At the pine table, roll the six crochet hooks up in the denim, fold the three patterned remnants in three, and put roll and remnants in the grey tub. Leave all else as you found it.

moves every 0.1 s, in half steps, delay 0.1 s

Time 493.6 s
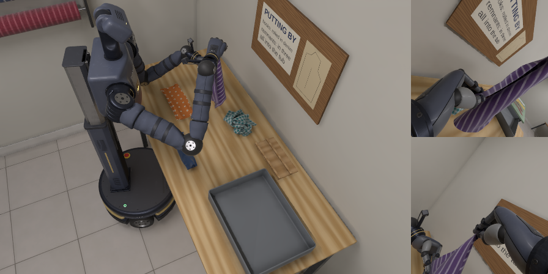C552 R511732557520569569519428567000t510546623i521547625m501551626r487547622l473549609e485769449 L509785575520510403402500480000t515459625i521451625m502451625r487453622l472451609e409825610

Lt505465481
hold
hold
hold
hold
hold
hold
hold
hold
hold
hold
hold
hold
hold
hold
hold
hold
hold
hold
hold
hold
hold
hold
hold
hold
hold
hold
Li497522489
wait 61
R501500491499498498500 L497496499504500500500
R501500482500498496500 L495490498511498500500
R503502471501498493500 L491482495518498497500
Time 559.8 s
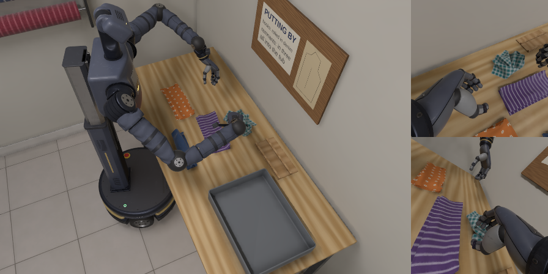C552 R532824522497597522505478597035t515522624i521572625m504572625r487573621l473574609e470795447 L506811589485580443410465475040t515481624i521426625m504426625r487425622l472423609e432753666

R499502570490516498500 L485468537477492481500
R499502565490516498500 L485470532476492480500
R497504560490514498500 L487472527474492480500
R497508551491512499500 L488472522474492480500
R496516543494510500500 L487472521474492480500
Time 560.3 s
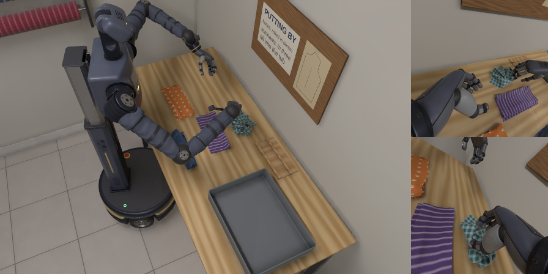C552 R532825541501599512520488597035t515522624i521572625m504572625r487573621l473574609e474796458 L502801598505564424406478475040t515481624i521426625m504426625r487425622l472423609e409751672

R496528536497508499500 L485474515474492480500
R496538532497504499500 L482476510477492481500
R497538523497504499500 L485482506480492482500
R498530516497504499500 L488486503480494484500
R499528509 L493490503484494487500
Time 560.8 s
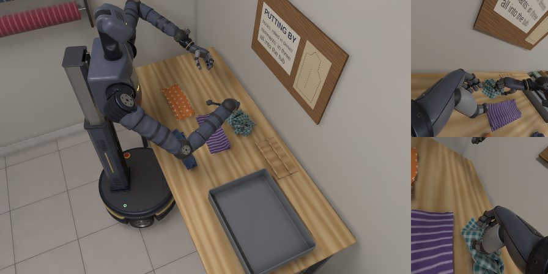C552 R531833549502600509526491596035t515522624i521572625m504572625r487573621l473574609e474798464 L499795601520546414405488472040t515481624i521426625m504426625r487425622l472423609e399750673

R500518504 L496494502488496492500
R500510500e497502499 Le496508500
R501506497 L500498500495500498500
R500506500e498490501 L500502500496498495500e497506499
R496512500e496504502 L499504498496500495500e495518498
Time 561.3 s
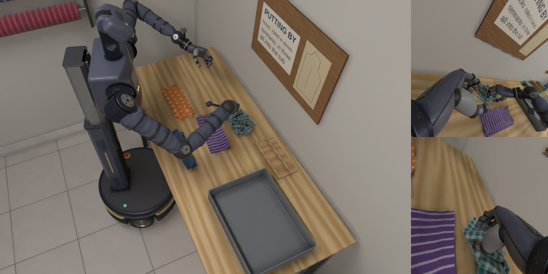C552 R532837550502600508526492596035t515522624i521572625m504572625r487573621l473574609e474799465 L499792601526537411405492469040t515481624i521426625m504426625r487425622l472423609e396750673

R500506500 L498500501496500495500e488516498
R500508500 L497498503494498496500e486520497
R500510500 L499496503493498494500
R500514500 L499496503491496493500
R500520500 L498498505490496491500
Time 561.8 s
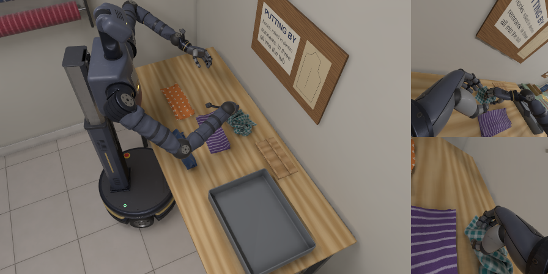C552 R531840551502600508526492596035t515522624i521572625m504572625r487573621l473574609e473800465 L498792601528532409405494469040t515481624i521426625m504426625r487425622l472423609e394755672

R500522500 L498496505489496489500
R500522500 L498498505486494488500
R500518500 L498498501486496488500
R499514498 L498500501490496491500
L500500500494498496500
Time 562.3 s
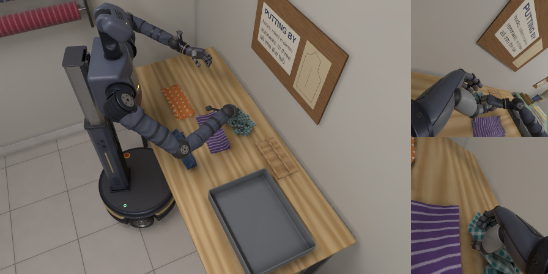C552 R531845551502600508526492596035t515522624i521572625m504572625r487573621l473574609e471801466 L498791603534518408406499465040t515481624i521426625m504426625r487425622l472423609e386770668

R500502500
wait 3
Rt500501500i500499500m500498500r500499500l500498500
Rt500505500i500495500m500495500r500495500l500495500
Rl500495500
Rt500504500i500495500m500495500r500495500l500495500
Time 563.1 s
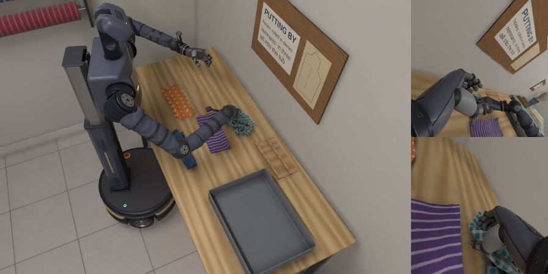C552 R531846550502600508526492596030t515524624i521569625m504569625r487570621l473571609e471802466 L498791603535515408407500464040t515481624i521426625m504426625r487425622l472423609e385774667

Rt500503500i500495500m500495500r500495500l500495500
Rt500503500i500495500m500495500r500495500l500495500
Rt500504500i500495500m500495500r500495500l500495500
Rt500504500i500495500m500495500r500495500l500496500
Rt500504500i500495500m500495500r500495500l500496500
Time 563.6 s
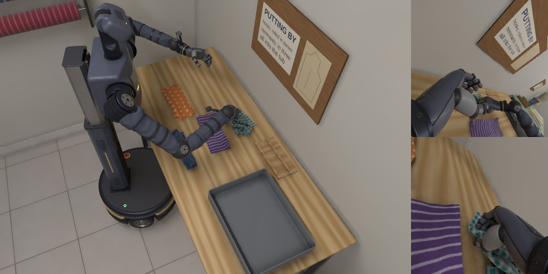C552 R531846550502600508526492596018t515529624i521562625m504562625r487563621l472564609e471802466 L498791603535515408407500464040t515481624i521426625m504426625r487425622l472423609e385774667

Rt500504500i500495500m500495500r500495500l500496500
Rt500504500i500495500m500495500r500495500l500496500
Rt500504500i500495500m500495500r500495500l500495500
Rt500505500i500494500m500495500r500495500l500495500
Rt500505500i500494500m500494500r500495500l500495500
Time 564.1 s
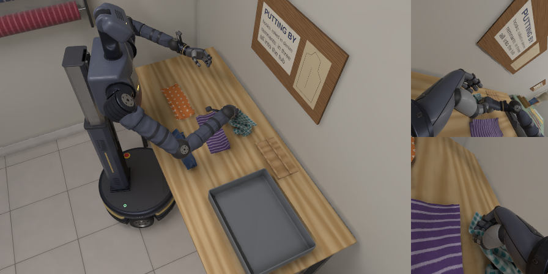C552 R531846550502600508526492596004t515535624i521554626m504553626r487554622l472556609e471802466 L498791603535515408407500464040t515481624i521426625m504426625r487425622l472423609e385774667

Rt500505500i500493498m500494500r500494500l500495500
Rt500507499r500495500l500495500
Rt501512497i499493498m501495498
Rt502525490i498486494m501491495l501498500
Rt504537482i497479491m501488493
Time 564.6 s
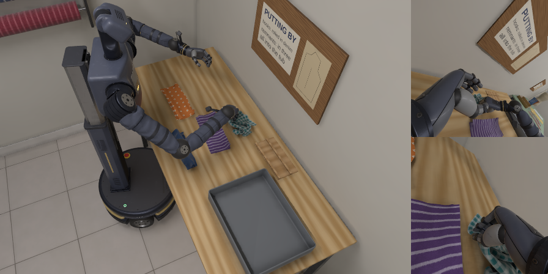C552 R531846550502600508526492596000t515536626i521551626m504551627r487548622l472550609e471802466 L498791603535515408407500464040t515481624i521426625m504426625r487425622l472423609e385774667

Rt504538480i498478489m501487492
Rm503488493
hold
Rt504537481
hold
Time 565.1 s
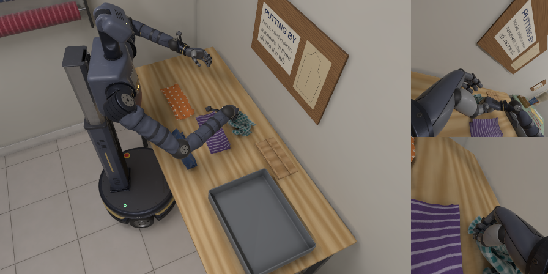C552 R531846550502600508526492596000t516538625i521550626m504549626r487547622l473549609e471802466 L498791603535515408407500464040t515481624i521426625m504426625r487425622l472423609e385774667

hold
R500498500
R500494500
R502488499
R503480501
R503474501
